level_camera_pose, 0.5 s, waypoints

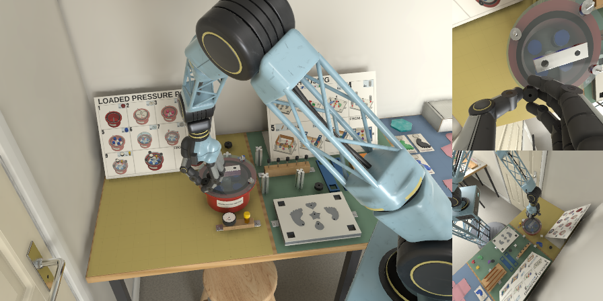R -103 834 869, 1 100 -1, 97 -1 -24, 23, tips 0 -19 175, 30 8 174, 0 27 179, -30 8 174. Camera 974, -3 64 77, 100 4 0
R474708467501600499597499476023t500500500i500500500m500500500r500500500

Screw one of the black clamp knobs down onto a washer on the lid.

R474708467500600499594499466010t500499500m500499500
